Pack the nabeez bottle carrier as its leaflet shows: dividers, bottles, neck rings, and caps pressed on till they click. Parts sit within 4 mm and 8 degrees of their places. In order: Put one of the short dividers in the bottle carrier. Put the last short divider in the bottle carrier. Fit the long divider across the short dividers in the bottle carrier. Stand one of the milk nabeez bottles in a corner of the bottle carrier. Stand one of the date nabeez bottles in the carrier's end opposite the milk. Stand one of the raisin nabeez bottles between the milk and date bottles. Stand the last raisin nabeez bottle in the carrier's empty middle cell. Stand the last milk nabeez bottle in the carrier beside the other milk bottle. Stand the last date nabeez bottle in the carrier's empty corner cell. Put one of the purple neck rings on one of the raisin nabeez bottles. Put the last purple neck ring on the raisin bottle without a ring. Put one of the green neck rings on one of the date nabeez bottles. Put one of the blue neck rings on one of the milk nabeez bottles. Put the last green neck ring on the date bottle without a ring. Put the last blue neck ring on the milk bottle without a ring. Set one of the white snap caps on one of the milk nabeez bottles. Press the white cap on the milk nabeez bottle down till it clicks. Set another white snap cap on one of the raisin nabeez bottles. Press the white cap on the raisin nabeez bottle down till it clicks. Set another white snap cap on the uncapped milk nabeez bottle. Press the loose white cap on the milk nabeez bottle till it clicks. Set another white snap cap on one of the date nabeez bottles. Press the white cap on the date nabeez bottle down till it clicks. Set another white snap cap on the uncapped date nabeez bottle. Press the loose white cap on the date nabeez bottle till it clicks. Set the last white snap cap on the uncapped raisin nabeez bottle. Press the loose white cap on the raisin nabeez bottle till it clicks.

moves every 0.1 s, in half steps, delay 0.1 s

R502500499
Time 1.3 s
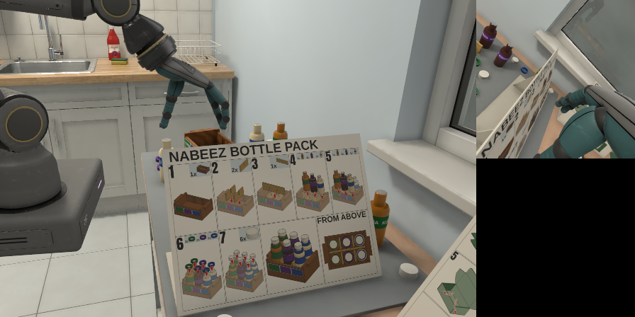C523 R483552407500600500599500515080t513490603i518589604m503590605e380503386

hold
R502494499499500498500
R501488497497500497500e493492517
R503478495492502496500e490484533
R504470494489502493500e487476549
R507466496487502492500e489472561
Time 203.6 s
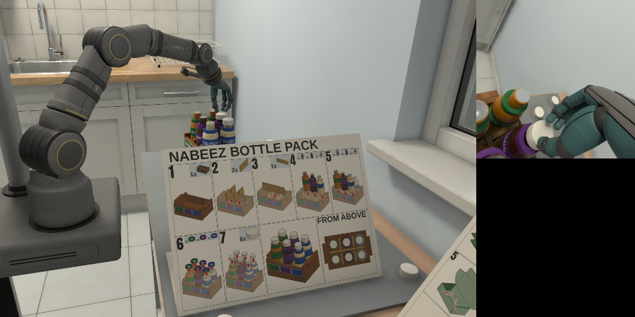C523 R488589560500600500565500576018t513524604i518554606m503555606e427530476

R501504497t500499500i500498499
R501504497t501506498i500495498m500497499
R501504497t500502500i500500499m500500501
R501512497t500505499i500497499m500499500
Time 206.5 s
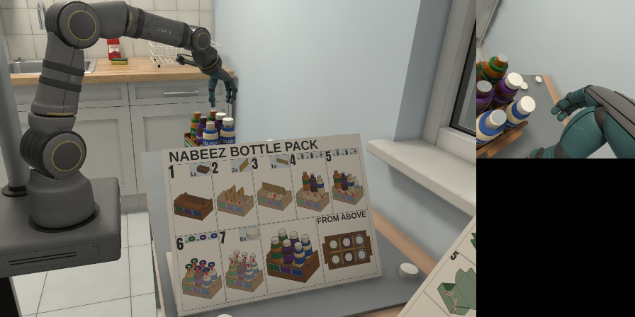C523 R490574526501600501570499572052t513507604i517572606m504572605e417516452

R511472324498508501500
R509472324498508501500
R511472324498510501500
R511474324498510501500e452504438
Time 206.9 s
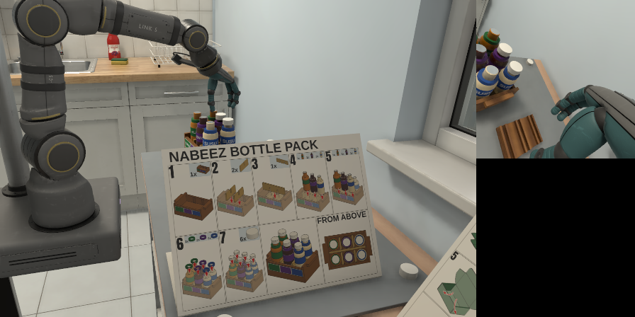C523 R492570499501600500573499569053t513506604i517572606m504572605e408514439

R511474324500510500500
R512474325500508500500
R511472324501508502500
R511472324499508503500
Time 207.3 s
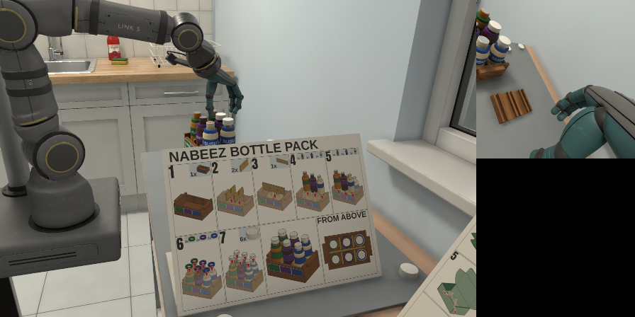C523 R493566471501600501576499565053t513506604i517572606m504572605e400515430

R512472325498508501500
R512474325498508501500
R512476325498508501500
R512482325498510501500
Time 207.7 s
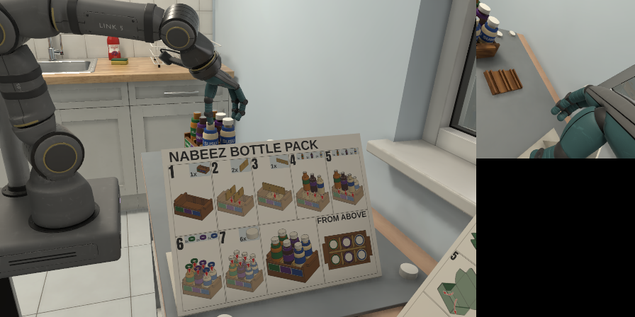C523 R494561444500600501579499561053t513506604i517572606m504572605e398515427

R510502328498510501500
R510530334498508501500
R510568351498508501500
R510600370497506499500
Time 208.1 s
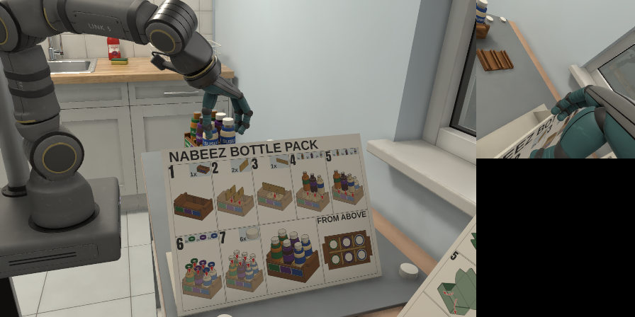C523 R496561417500600501582500558053t513506604i517572606m504572605e405515430

R509626387497506499500
R508642398497506499500
R508650405e632554492
R505654408499504498500e621562470
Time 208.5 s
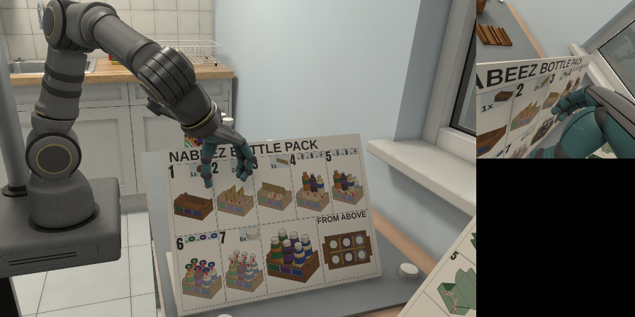C523 R497578398500600500583500555053t513506604i517572606m504572605e427518439

R504654410499504498500e611572453
R505654412500506500500e598578440
R504650417e585582432
R504644425e572584430
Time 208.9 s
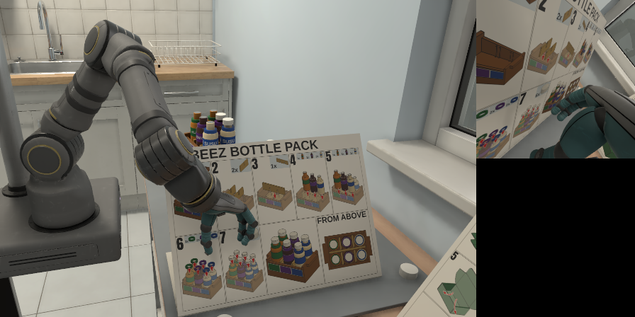C523 R498602384500600501585500553053t513506604i517572606m504572605e445528433

R502620442e551570443
R501592464499502498500e533552460
R501554483
hold
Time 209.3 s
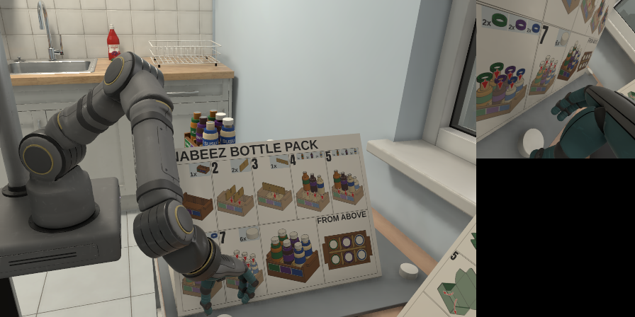C523 R498622374500600501585500552053t513506604i517572606m504572605e455540423

hold
hold
hold
hold
hold
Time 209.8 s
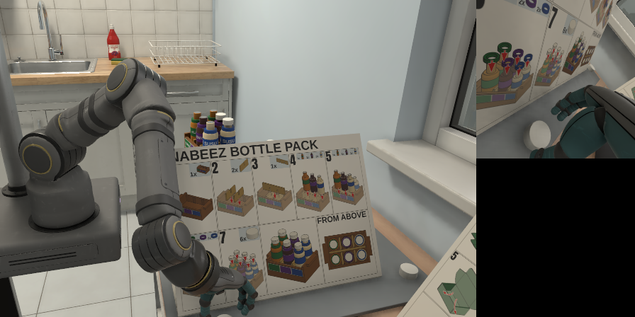C523 R498625373500600500586499551053t513506604i517572606m504572605e456542422

R501500502
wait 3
R501510502498500501500t500504500i500498500m500497500
R499522503499500503500t500506500i500496500m500495500
R499528503t500506500
R499528503t500505500i500495500m500495500
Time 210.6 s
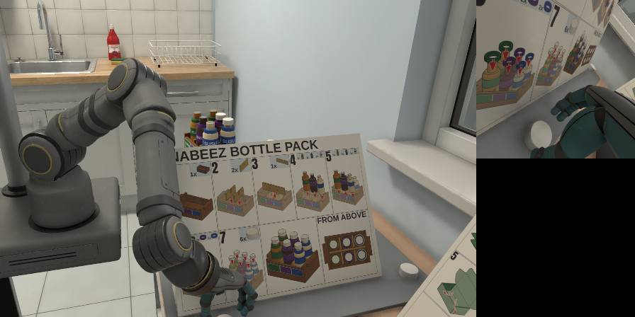C523 R498627373500600500586500551048t513509604i517571606m504570605e456542422

R500518500t500504500i500495500m500495500
Rt500504500i500495500m500495500
Rt500504500i500495500m500495500
Rt500504500i500494500m500495500
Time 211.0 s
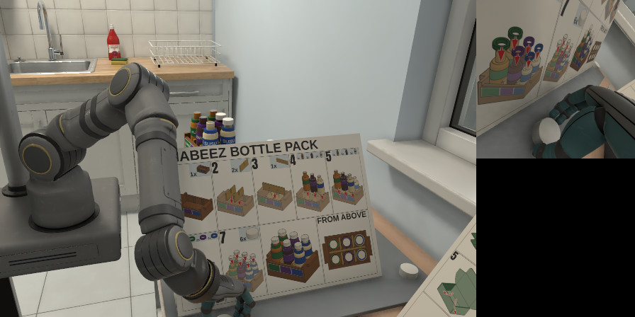C523 R498630373499600500586501552037t513514604i517565606m504564605e457544421

R500500500t500504500i500494500m500495500
Rt500504500i500494500m500495500
Rt500502500i500497500m500499500
Rt500510498i500494498m500498499
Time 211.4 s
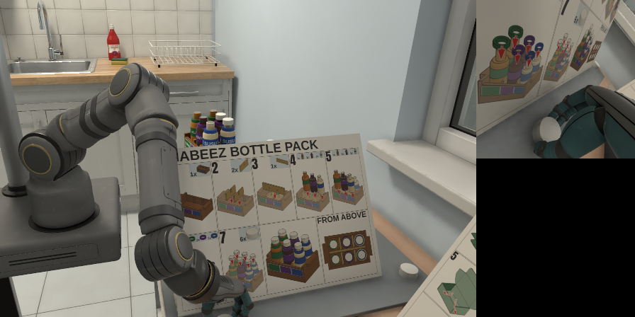C523 R498630373499600500586501551030t513516605i517560606m504559606e457544421

Rt501518496i500490497m500496498
R501496502t502520495i500489497m500495498
R501474504t502517496m500494498
R499446511t501513497i499491498m500495499
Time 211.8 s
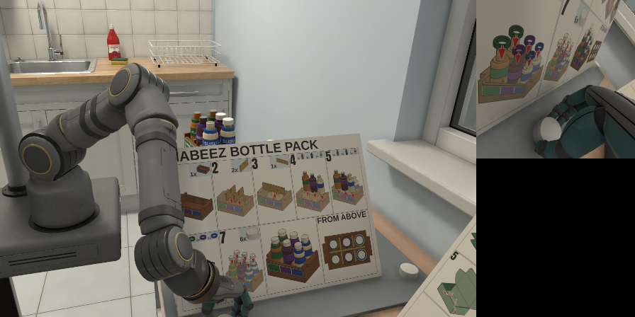C523 R498630373499600500586501551028t513518604i518559605m504559605e457544421

R499406528500496500500
R497374547500494500500e453430556
R494354565500492500500e438420567
R492346577500492500500t502515496i500489497m500494498e424418570
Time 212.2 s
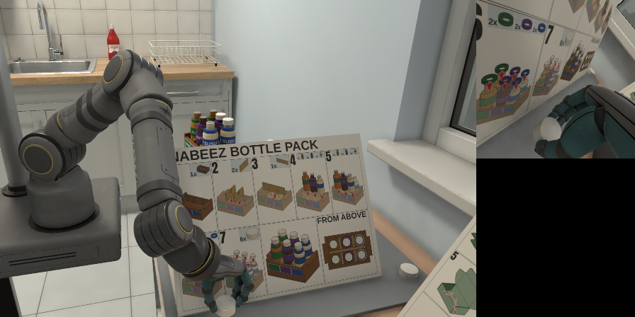C523 R498619376499600500585501553028t513518604i517559605m504559605e453537426

R491344581500490500500t502517496i500488497e409422562
R492344583502490499500t502519495i500487497m500493498e399428552
R490344585503490501500e392438538
R490344585503490501500e388446525
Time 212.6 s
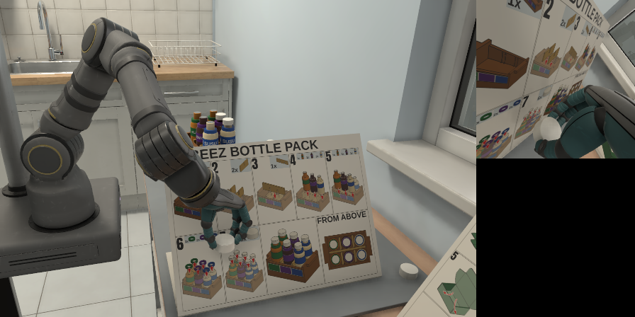C523 R497595389500600499582501557028t513518604i518558605m503559605e440524436

R491346587501490502500
R490352592500488500500
R488372609501486502500
R486398629503484501500
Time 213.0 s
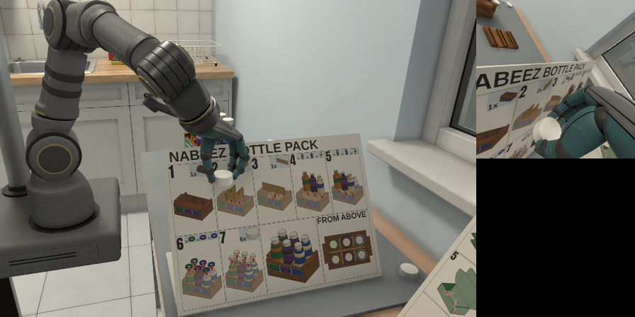C523 R495573401500600499580501560027t513518604i518558606m503558605e421516439

R484440649503482501500
R484476661502480499500
R483508670499480498500
R482524673499478498500
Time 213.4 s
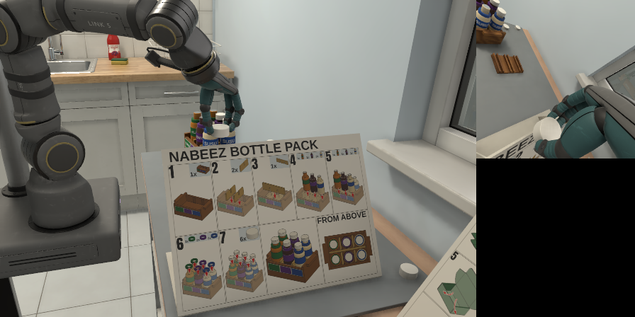C523 R493558424499600500573501568027t513518604i518558606m503558605e402515426

R482534673500478500500
R482536673502478499500
R482538673503480501500
R483538672502480499500
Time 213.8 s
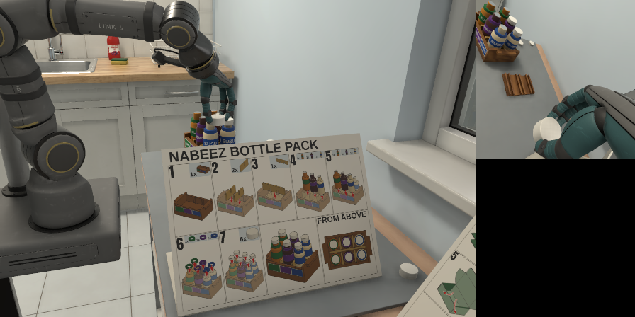C523 R490562451500600499565501576027t513518604i518558606m503558605e398516425

R483538672502480499500
R483540672502478499500
R482538673503478501500
R482538673501478502500
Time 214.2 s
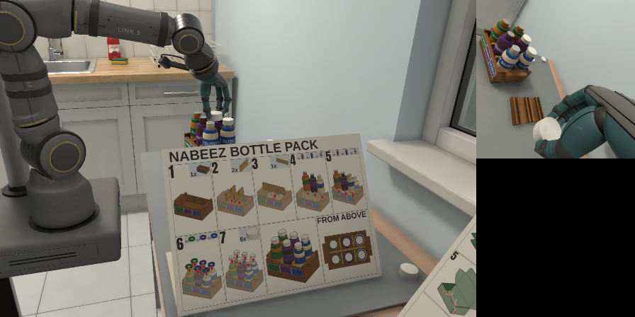C523 R488568478500600499556501583027t513518604i518558606m503558605e402515429

R482538673500480500500
R483538672500480500500
R483538672502480499500
R485540671502478499500
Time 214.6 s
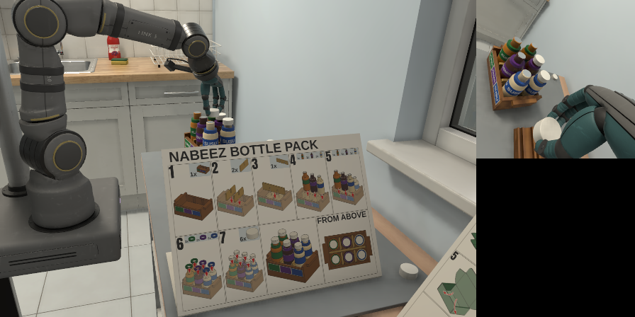C523 R485574505500600498546502589027t513518604i518558606m503558605e410514440

R485546665502480499500
R485552652502480499500
R489556613
R494554571
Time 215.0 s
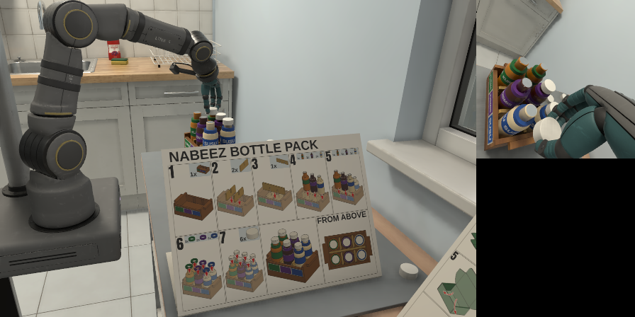C523 R482581531500600498536502593027t513518604i518558606m503558605e418518456

R500540532502496499500
Rt501516496i499489497m501494498
Rt501513497i499491497m501495498
hold
